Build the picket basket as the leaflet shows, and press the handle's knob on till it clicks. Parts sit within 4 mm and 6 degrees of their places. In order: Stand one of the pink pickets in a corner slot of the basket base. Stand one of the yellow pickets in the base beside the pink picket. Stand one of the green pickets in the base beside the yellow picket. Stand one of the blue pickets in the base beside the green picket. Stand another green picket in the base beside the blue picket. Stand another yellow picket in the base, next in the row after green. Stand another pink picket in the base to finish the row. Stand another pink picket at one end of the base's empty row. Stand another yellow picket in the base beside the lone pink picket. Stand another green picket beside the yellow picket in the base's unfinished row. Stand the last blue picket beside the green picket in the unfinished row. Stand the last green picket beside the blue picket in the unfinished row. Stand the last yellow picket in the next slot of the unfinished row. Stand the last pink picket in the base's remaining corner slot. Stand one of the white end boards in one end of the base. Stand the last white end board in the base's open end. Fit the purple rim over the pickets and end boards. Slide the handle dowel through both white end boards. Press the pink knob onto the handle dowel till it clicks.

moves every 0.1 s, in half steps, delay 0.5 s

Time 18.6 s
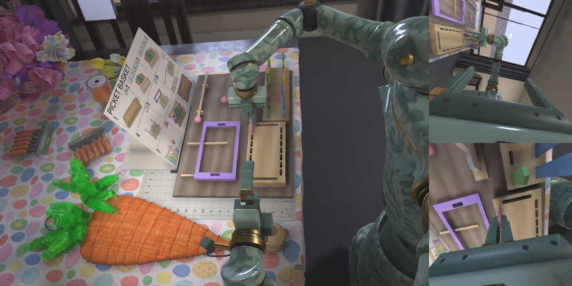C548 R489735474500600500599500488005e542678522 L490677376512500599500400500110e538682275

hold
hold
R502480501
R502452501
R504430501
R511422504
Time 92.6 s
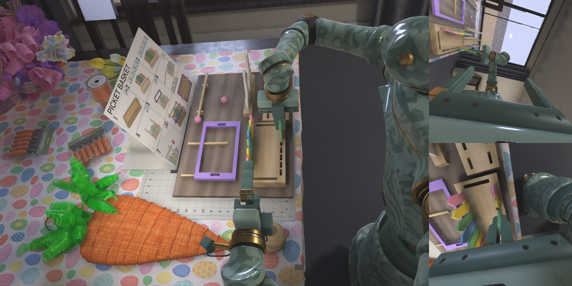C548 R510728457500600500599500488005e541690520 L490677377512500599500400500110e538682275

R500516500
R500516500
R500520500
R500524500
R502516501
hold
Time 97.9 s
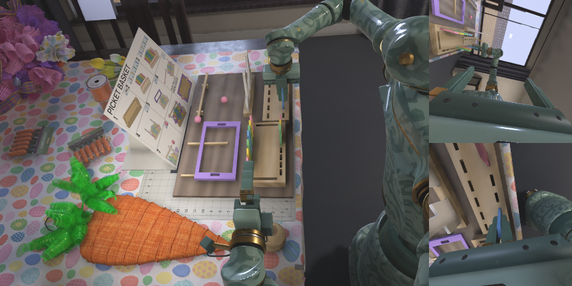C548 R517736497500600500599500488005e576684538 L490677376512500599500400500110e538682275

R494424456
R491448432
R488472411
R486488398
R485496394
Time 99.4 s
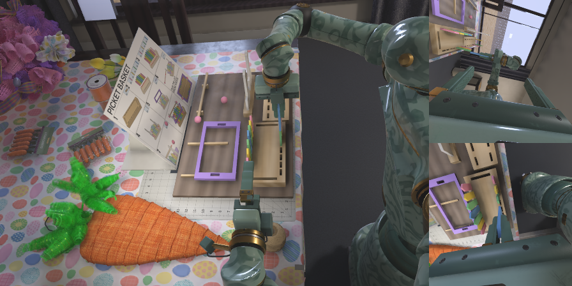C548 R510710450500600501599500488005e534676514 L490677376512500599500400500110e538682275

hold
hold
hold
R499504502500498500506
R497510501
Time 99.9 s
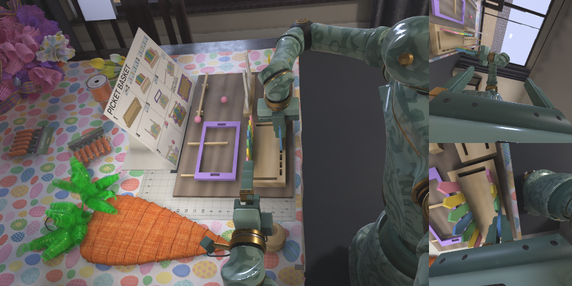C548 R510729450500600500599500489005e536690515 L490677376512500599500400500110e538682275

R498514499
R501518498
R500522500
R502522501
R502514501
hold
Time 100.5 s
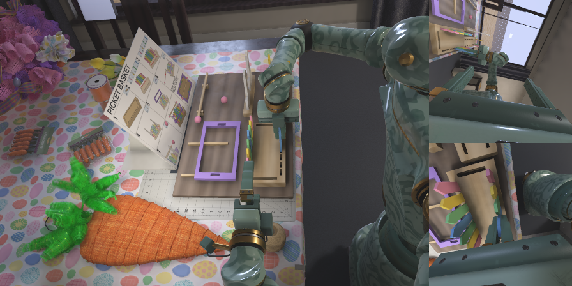C548 R509730450500600500599500489005e537691515 L490677376512500599500400500110e538682275

hold
hold
R500500500500500500518
hold
hold
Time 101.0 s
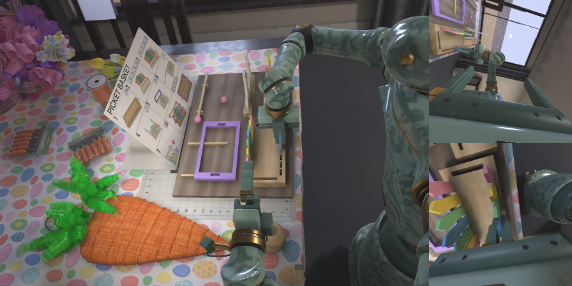C548 R509735450500600501599500489006e537694515 L490677376512500599500400500110e538682275

hold
R502482501
R500454500
R501432504
R502422511
R507436530
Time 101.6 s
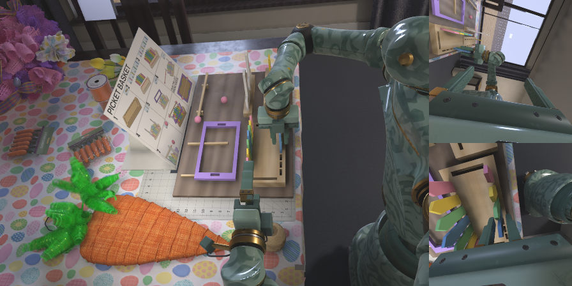C548 R509735450500600501599500489024e537694515 L490677376512500599500400500110e538682275

R509462556e536480537
R513482580
R514494596500502500500
R515498604
R516500609
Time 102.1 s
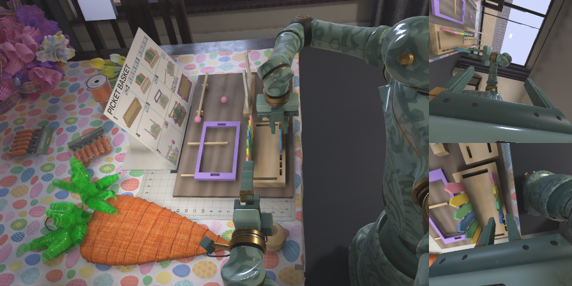C548 R509722451500600500599500489024e536685516 L490677376512500599500400500110e538682275

R515500606
R515498606
R517498607
R517500607
R515500606
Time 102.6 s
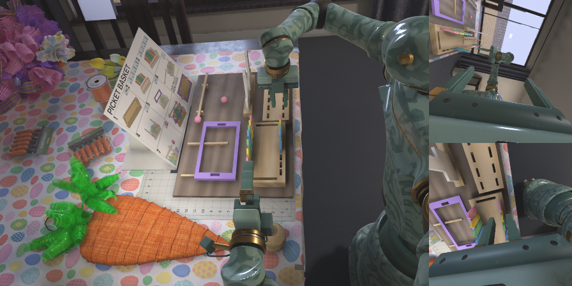C548 R513717473500600500599500489024e554681530 L490677376512500599500400500110e538682275

R515500606
R515500606
R514500608
R515500604
R515502600
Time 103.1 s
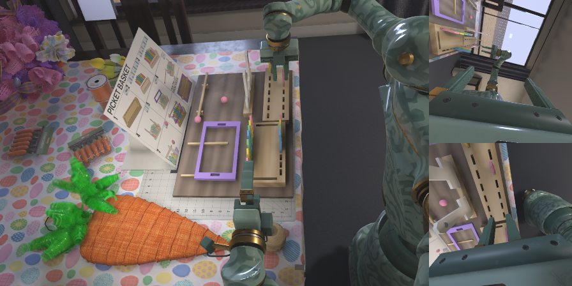C548 R517717503500600500599500489024e577678539 L490677376512500599500400500110e538682275

R511510580
R506524551
R502526524
R501512509
hold
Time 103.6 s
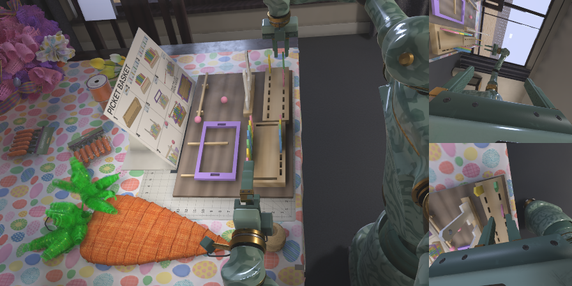C548 R521717532499600500599500489024e591676541 L490677376512500599500400500110e538682275

hold
hold
hold
R501520498
R501542498
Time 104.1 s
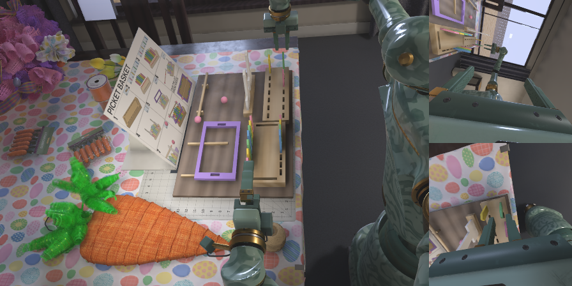C548 R523721545500600500599500489024e594676541 L490677376512500599500400500110e538682275

R503552499
R503550499
R503544499500500500500
R503536499
R501520498
R501506498
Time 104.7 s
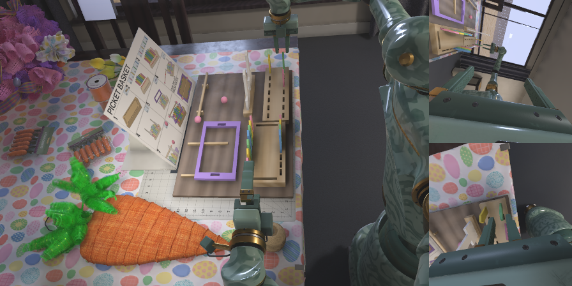C548 R523726545500600500599500488024e594676541 L490677376512500599500400500110e538682275

hold
R502498501500500500476
hold
hold
hold
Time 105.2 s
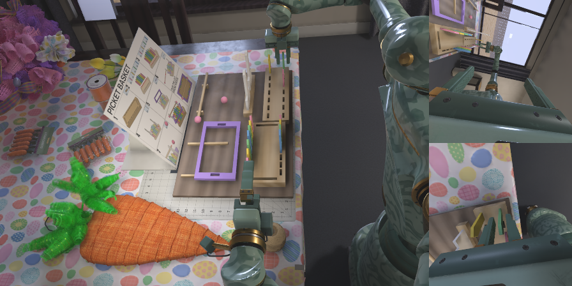C548 R523737545500600500599500488024e595677541 L490677376512500599500400500110e538682275

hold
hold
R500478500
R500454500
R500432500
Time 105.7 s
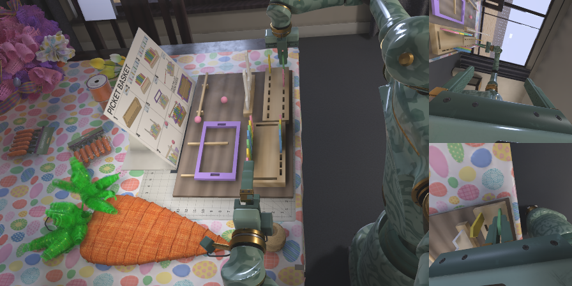C548 R523737545500600500599500488005e595677541 L490677376512500599500400500110e538682275

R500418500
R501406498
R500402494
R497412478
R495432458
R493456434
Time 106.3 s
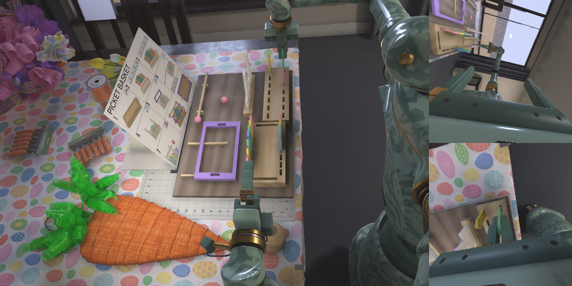C548 R523728545500600500599500488006e595676541 L490677376512500599500400500110e538682275

R489478414
R486492403
R488498399
R488500397
R486500396e446494490
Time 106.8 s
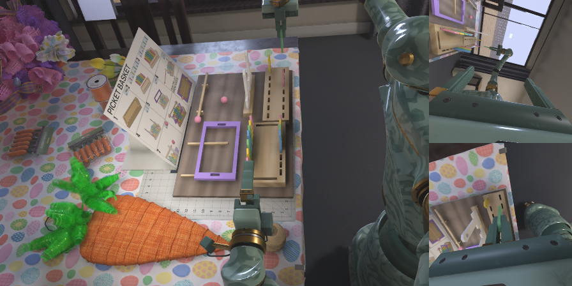C548 R522705540500600500599500488005e590675540 L490677376512500599500400500110e538682275

R486500396e441488487
R486500398e438490483
R488500399
R488500397
R486502396e421496465
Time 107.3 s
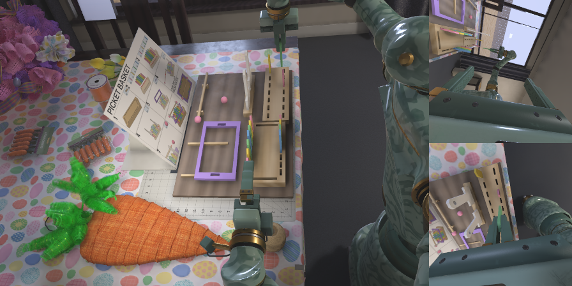C548 R519701514500600501599500489005e579675539 L490677376512500599500400500110e538682275

R485500396
R486498396
R486500396e422494444
R486502396
R488502399
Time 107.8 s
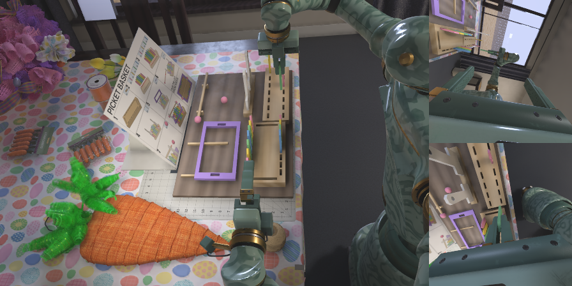C548 R515702487500600501599500488005e561674534 L490677376512500599500400500110e538682275

R489512408
R490528423
R494550449
R497570478
R500584500
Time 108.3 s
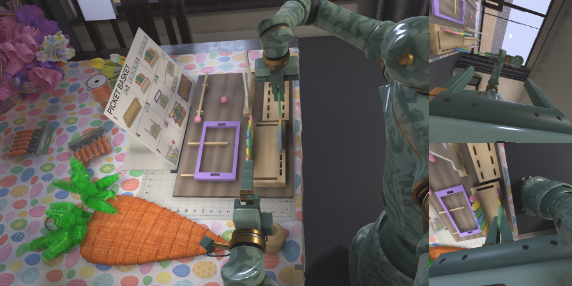C548 R511702458500600501599500488005e539672519 L490677376512500599500400500110e538682275

R502588511e518564516
R502572513e518554515
R503552509
R503524505
hold
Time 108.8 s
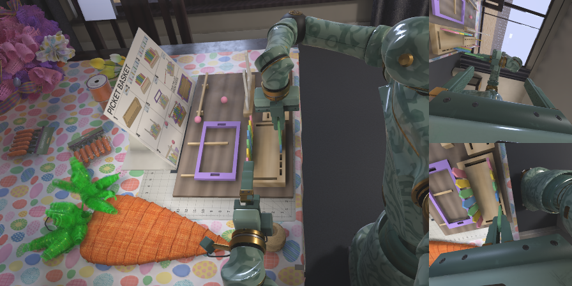C548 R509712441500600501599500489005e528678507 L490677376512500599500400500110e538682275

hold
R499492497
R497488497
R499490497
hold
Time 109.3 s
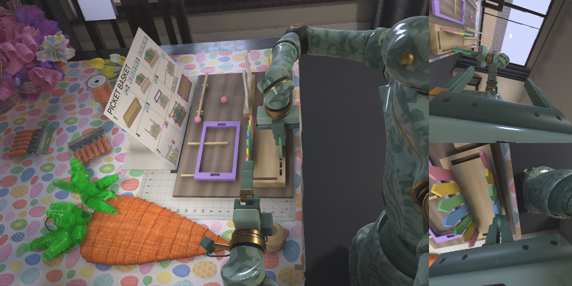C548 R509729444500600500599500489005e532690510 L490677376512500599500400500110e538682275

hold
hold
R500504500
R500510500
R502514501
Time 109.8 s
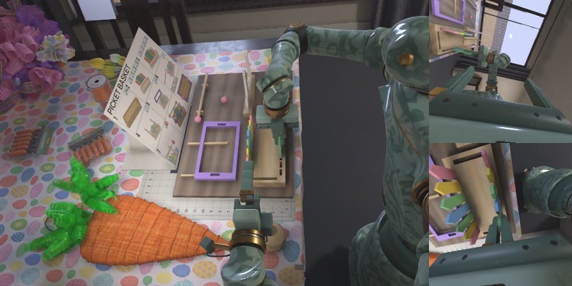C548 R508727443500600500599500488005e531689509 L490677376512500599500400500110e538682275

R502512501
hold
hold
hold
R502506501499500502506
R502514501
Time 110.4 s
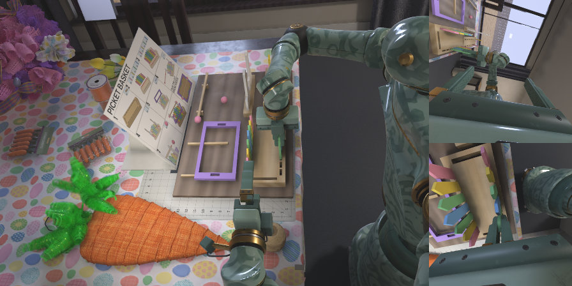C548 R508729443500600500599500489005e532690509 L490677376512500599500400500110e538682275

R500516500
R500514500
R501508498
hold
R500500500
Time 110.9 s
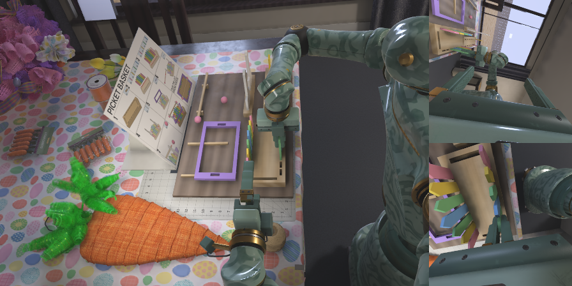C548 R509731443500600500599500488005e532691510 L490677376512500599500400500110e538682275

hold
R500500500500500500519
hold
R502498501
hold
R502494501
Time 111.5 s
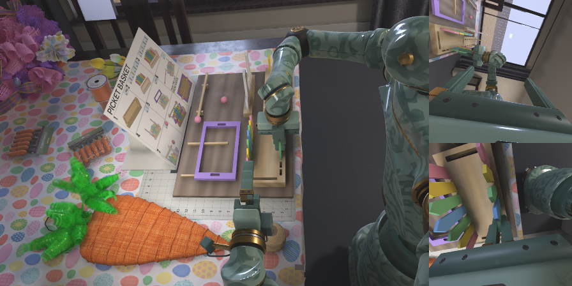C548 R508734443500600500599500489005e533693510 L490677376512500599500400500110e538682275

R500470500
R500444500
R501430509
R503432522
R503452547e523472531
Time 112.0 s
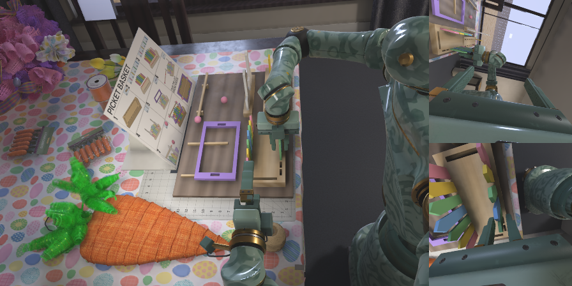C548 R508734443500600500599500489024e533693510 L490677376512500599500400500110e538682275

R502476570
R502490589
R502496600
R505500605
R504500607
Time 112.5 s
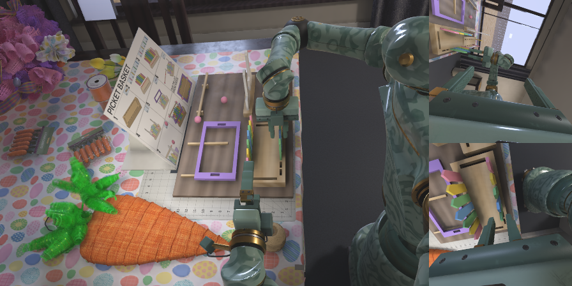C548 R508720446500600500599500489024e532683511 L490677376512500599500400500110e538682275

R503500604
R503498604
R503498604
R502500606
R502500606
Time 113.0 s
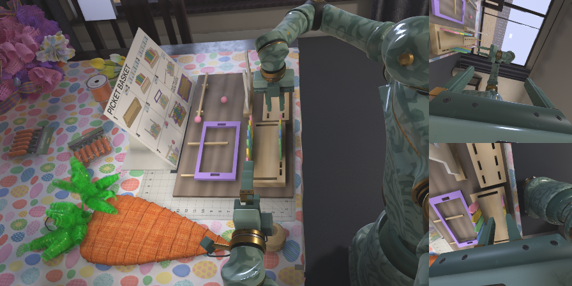C548 R509717470500600500599500489024e549680527 L490677376512500599500400500110e538682275

R503498604
R503498604
R503500604
R502500606
R503500604
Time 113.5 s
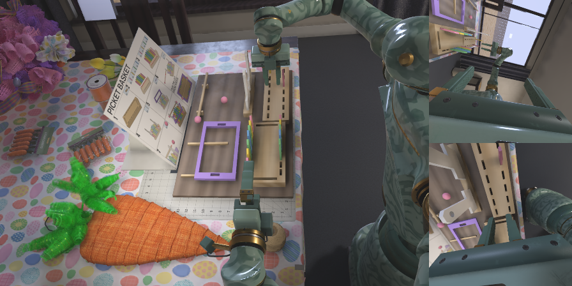C548 R510717499500600499599500489024e569677537 L490677376512500599500400500110e538682275

R502504596
R502512581
R502526551
R499536527
R499524508
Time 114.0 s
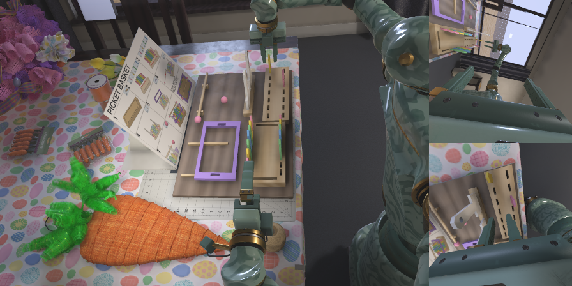C548 R510717528499600499599500489024e580676540 L490677376512500599500400500110e538682275

R500508500
hold
hold
hold
hold
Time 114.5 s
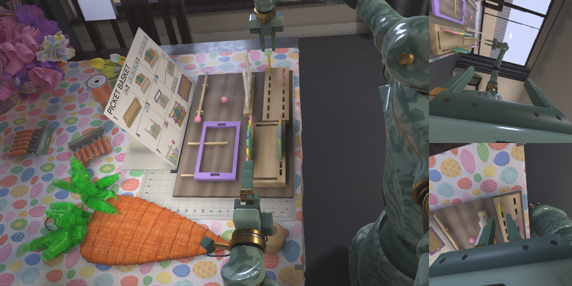C548 R511722546500600500599500489024e582677540 L490677376512500599500400500110e538682275

R500516500
R500534500
R501544498
R503544499
R502538501
R500528500500500500500
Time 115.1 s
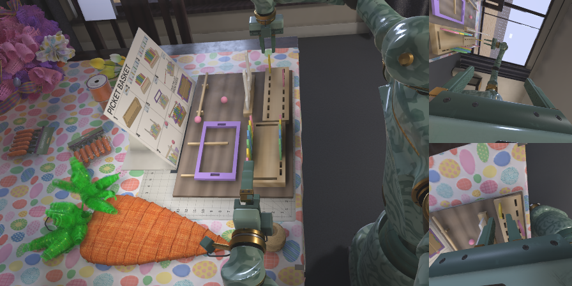C548 R511723546499600500599501488024e582677540 L490677376512500599500400500110e538682275

R500516500
hold
hold
R501498498500500500476
hold
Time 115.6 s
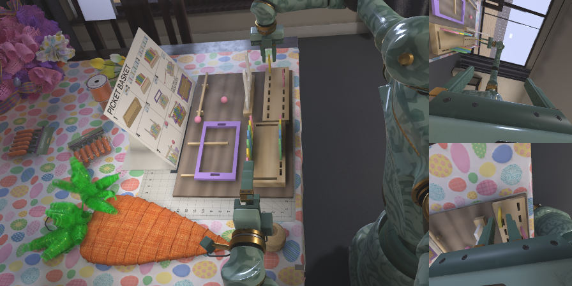C548 R511734547500600500599500488024e583679540 L490677376512500599500400500110e538682275

hold
hold
hold
hold
R502478501
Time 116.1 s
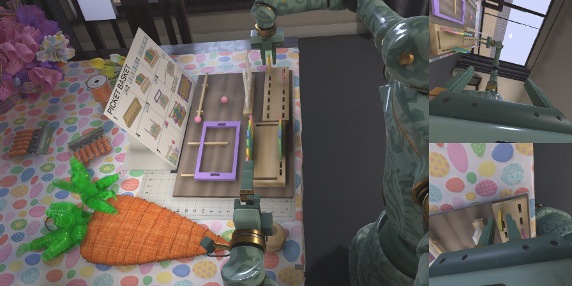C548 R511736546500600500599500488013e582680540 L490677376512500599500400500110e538682275

R502454501
R500432500
R500418500
R500408494
R501406485
R501420466
R498440442
